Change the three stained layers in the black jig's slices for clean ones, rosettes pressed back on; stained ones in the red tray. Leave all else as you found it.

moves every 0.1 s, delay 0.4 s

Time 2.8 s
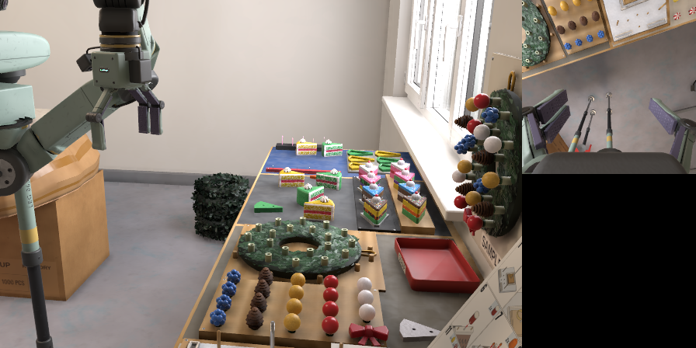C517 R445555472500600500459500409120e428536550

B555516547
B560518551
B562518553
B564519554
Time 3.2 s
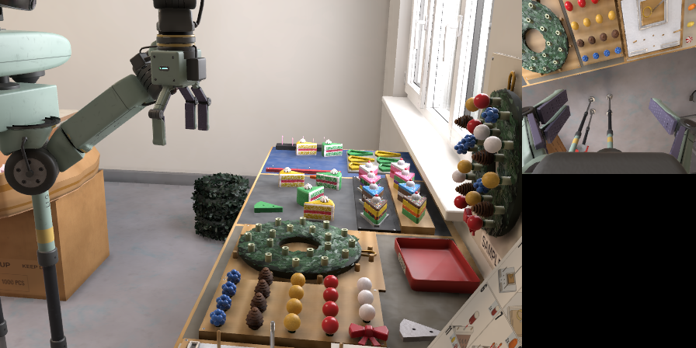C517 R469555483500600500467500406120e443536558

B563519554
B558518550
B554516547
B547514540
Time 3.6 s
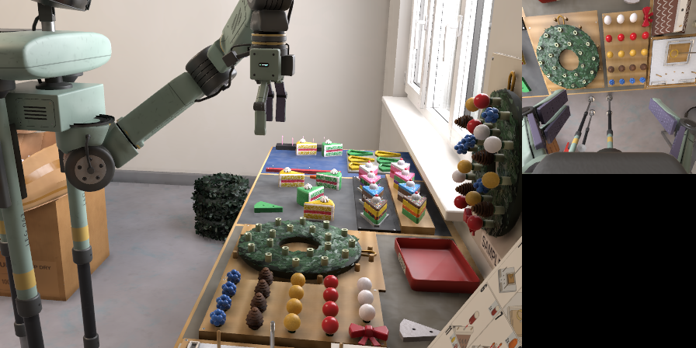C517 R508555507500600500482500402120e470536576

B541511535
B531508527
B520505518
B509503508
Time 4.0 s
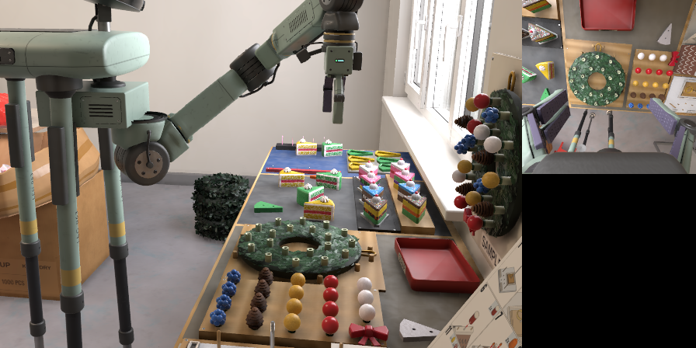C517 R542555535500600500497500400120e494536599

hold
hold
hold
hold
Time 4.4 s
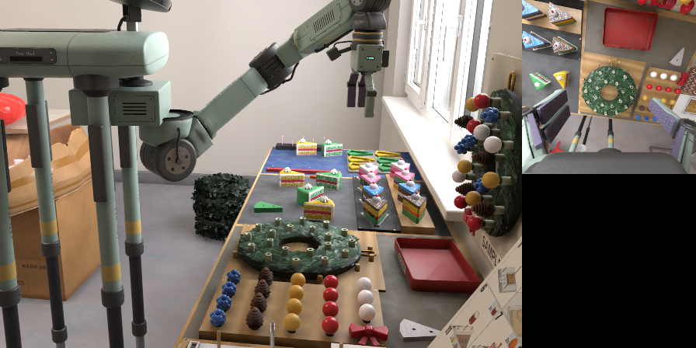C517 R556555551500600499504499400120e506536613

R501502504500499500460
R502505509500496500460
R506510521500491500460
R510516533500487500460
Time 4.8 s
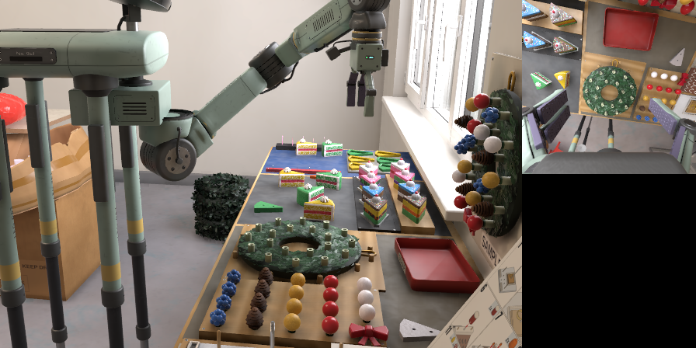C517 R556555551500600500504500400120e506536613

R512520542500483500460
R513520546500481500460
R514521548500480500460
R514522550500480500460
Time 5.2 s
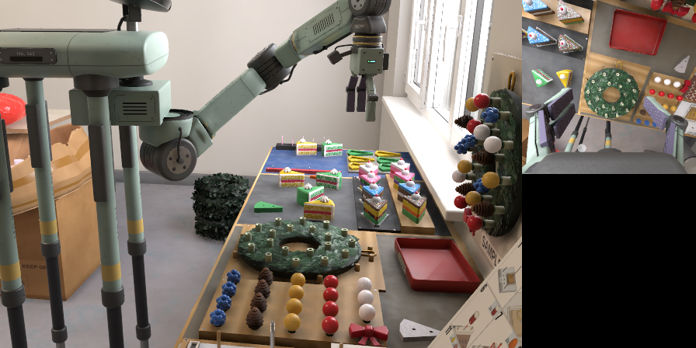C517 R558558557500600500514500401104e505537617

R514521549500481500462e487508521
R514521548500480500500e487507519
R514521549501480500500
R514521550501480500500
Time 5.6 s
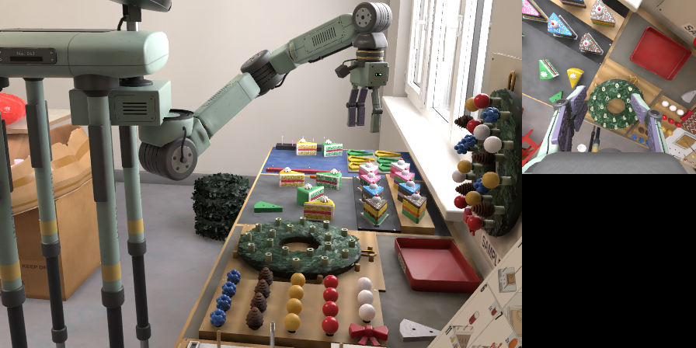C517 R564567578500600500542500409067e500542629

R514521548500480500500
R514522550500480500500
R514522549501480499500
R514521548501480499500
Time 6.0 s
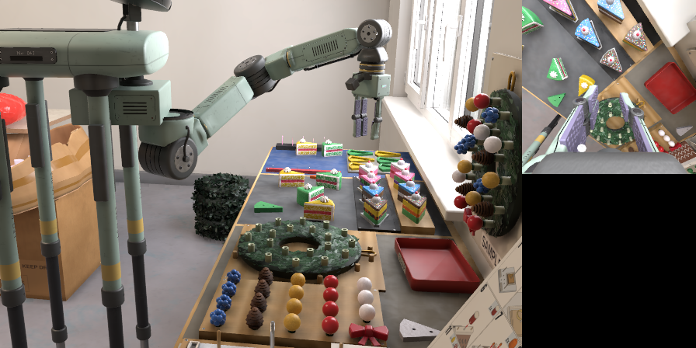C517 R569577599500600500567500425034e494546637

R514521548500481500500
R514521548500481500500
R514522549501480500500
R514521548501480499500
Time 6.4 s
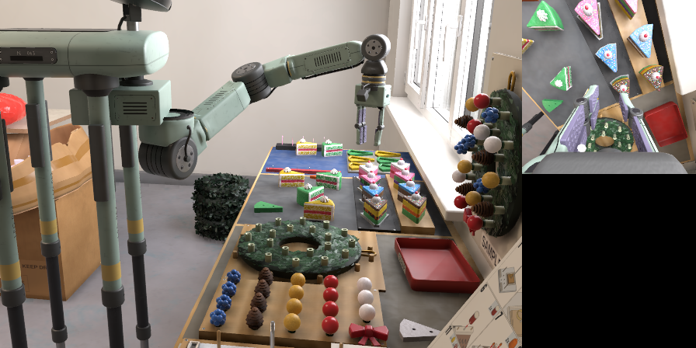C517 R575586621500600500586500450034e492551643

R515521547501480499500
R514521544501482500500
R510519534501486500500
R507516524501490499500
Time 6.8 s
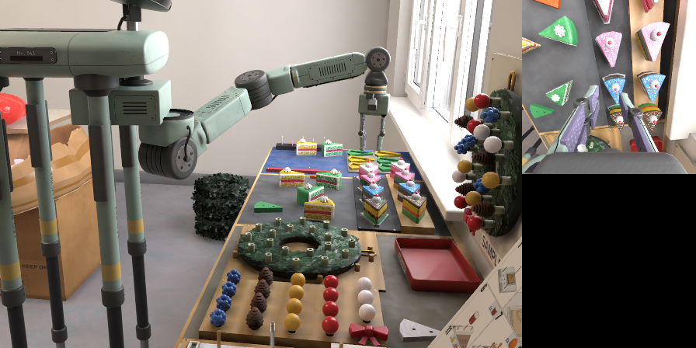C517 R581596643499600499597501477034e493557644

R505509513501495499500
R503504504
R501504500
R500507499500500500500
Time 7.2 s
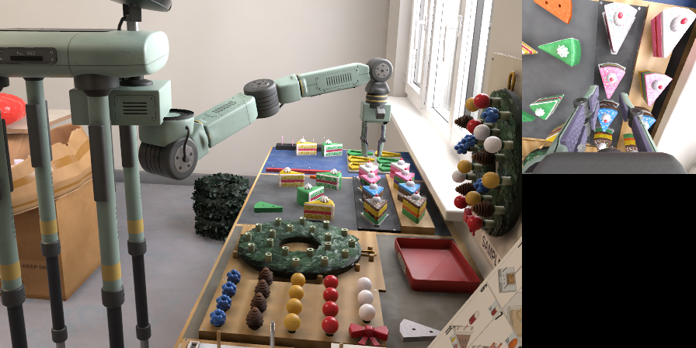C517 R586605660499600499600501502034e499562642

R500509500
R500508500
hold
hold
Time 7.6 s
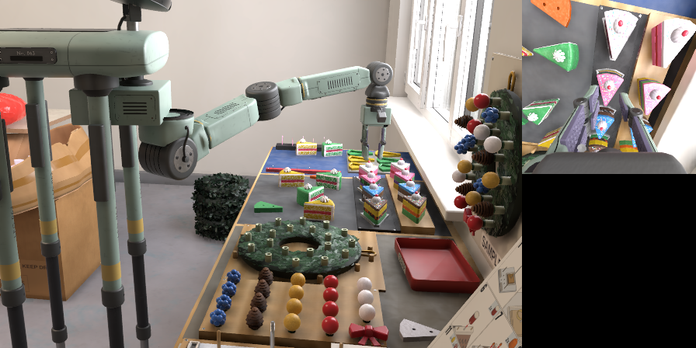C517 R587607662500600500600500504034e501564642

hold
R500502500
R500506501
R500513501
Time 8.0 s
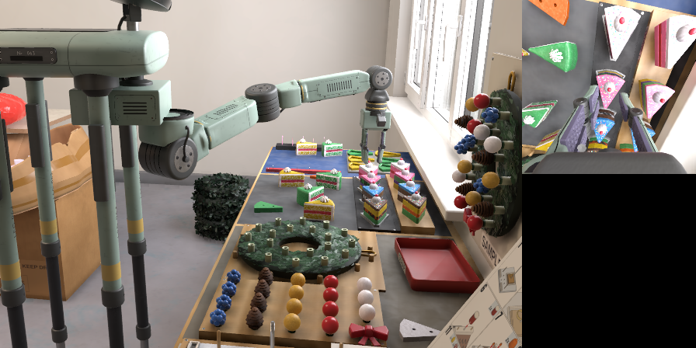C517 R587610662500600500600500504034e500565643

R500519500
R500521500
R500520500500500500495
R500517500
R500512500
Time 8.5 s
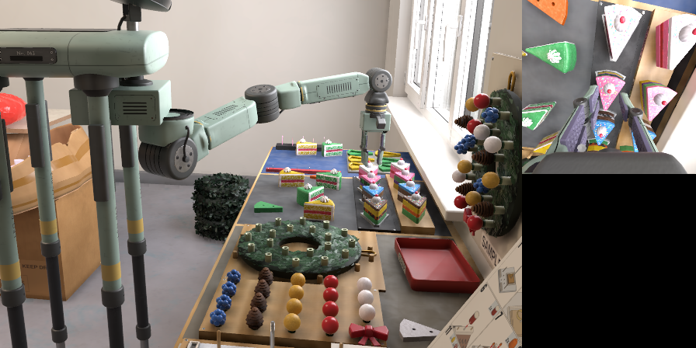C517 R587613662500600500600500504034e500567643

R500506500
R500503500
R500504500500500500490
R500503500500500500490
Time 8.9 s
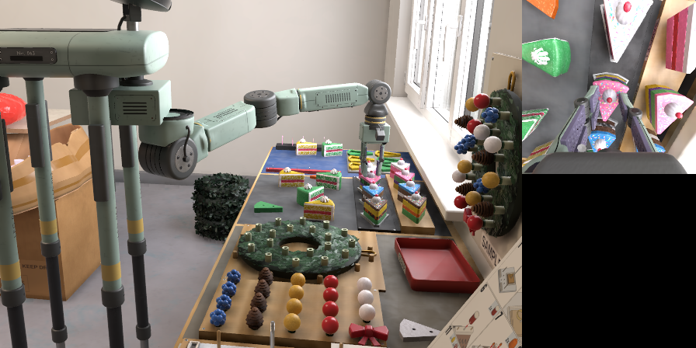C517 R587621662500600500600500504029e499571645

R500503500500500500490
R500503500500500500490
hold
hold
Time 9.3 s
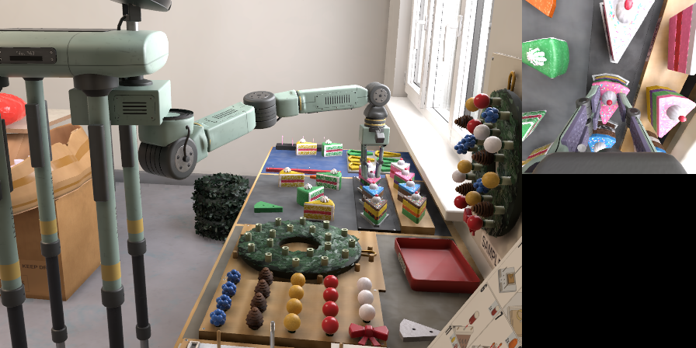C517 R587622662500600500600500504027e498571646

hold
R500505500501500500500
R500506500502500500500
R500506500504500501500
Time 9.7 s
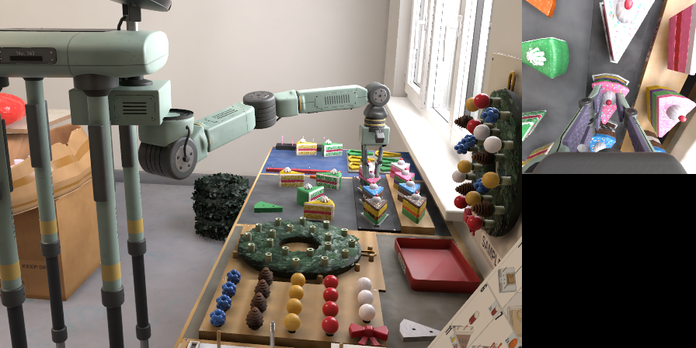C517 R587622662500600500600500504022e498571646

R500507499506500501500
R500507499507500500500
R500507499507500500500
R501507499505500501500
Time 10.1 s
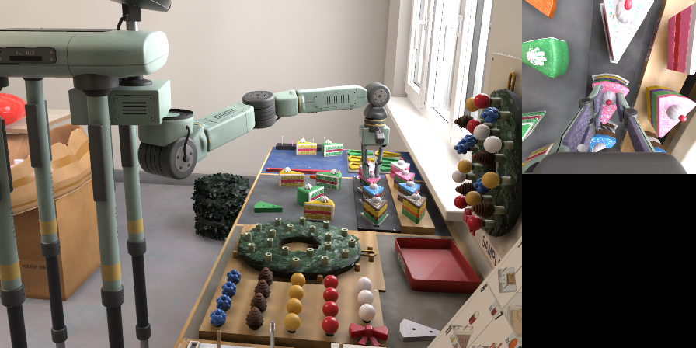C517 R587622662500600502600499504022e498571646

R501507500504500501500
hold
R500507500
hold
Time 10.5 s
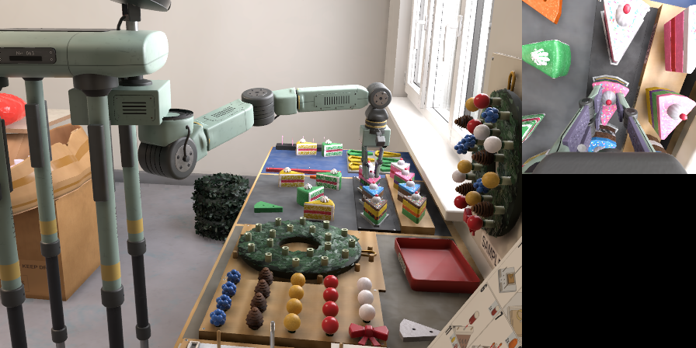C517 R586622662500599511600500504022e497569646

R500507500501500500500
hold
hold
R501505500499500500500
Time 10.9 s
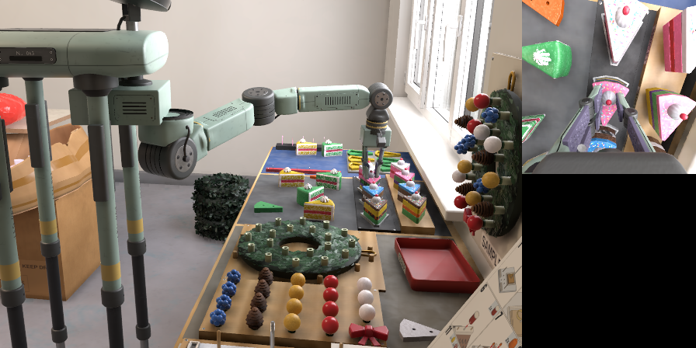C517 R586622662499599513600500504022e497569646

R501502501497500500500
R500501501494500500500
R500500501493500499500
R500500501493500499500
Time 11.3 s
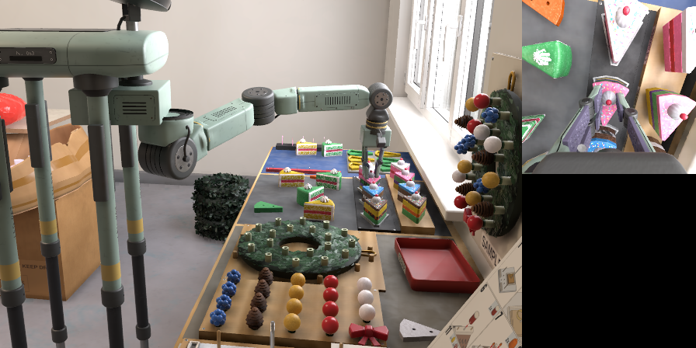C517 R586622662499599513600500505022e497569646

R500500501494500500510
R500500501497500500509
hold
R500499500
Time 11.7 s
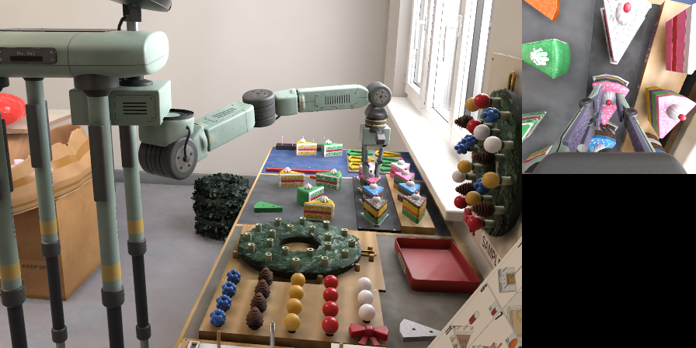C517 R587622662500600504600500505022e498570646

R500499500500500500540
R500496500500499500540
R500493500500498500540
R501494499501492500540
